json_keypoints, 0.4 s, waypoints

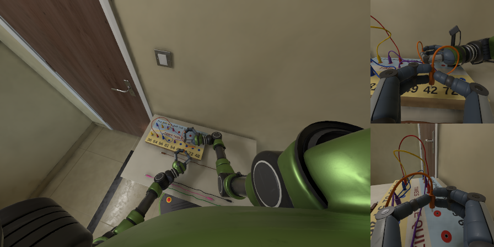R 527 -104 92, 72 69 -6, 69 -72 8, 4, tips 0 -12 128, 12 10 130, -12 10 130. L 389 -75 94, 87 -49 -1, -49 -87 -6, 4, tips 0 11 128, 12 -9 131, -12 -11 130. Base. Camera 100 -15 895, 52 -12 -84, -22 -98 0
{"right": {"points": [440.0, -186.5, 98.6, 518.2, -95.0, 90.6, 535.1, -112.5, 92.5], "thumb": [0.0, -11.5, 127.5], "index": [11.5, 9.6, 129.7], "middle": [-11.5, 10.4, 130.3]}, "left": {"points": [284.7, -16.1, 94.9, 383.3, -85.5, 92.7, 395.1, -64.5, 94.3], "thumb": [0.0, 10.9, 127.6], "index": [11.5, -9.4, 130.5], "middle": [-11.5, -11.2, 130.5]}, "base": [0.0, 0.0, 0.000]}

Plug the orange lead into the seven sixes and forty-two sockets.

{"right": {"points": [466.2, -161.7, 94.0, 545.7, -71.6, 85.8, 559.6, -85.9, 87.4], "thumb": [0.0, -4.4, 123.5], "index": [11.5, 4.1, 126.8], "middle": [-11.5, 4.1, 127.4]}, "left": {"points": [316.8, -33.3, 84.9, 416.3, -101.0, 82.8, 426.1, -83.7, 84.2], "thumb": [0.0, 3.7, 123.8], "index": [11.5, -3.4, 126.8], "middle": [-11.5, -4.9, 126.8]}, "base": [-0.1, -0.1, -0.001]}
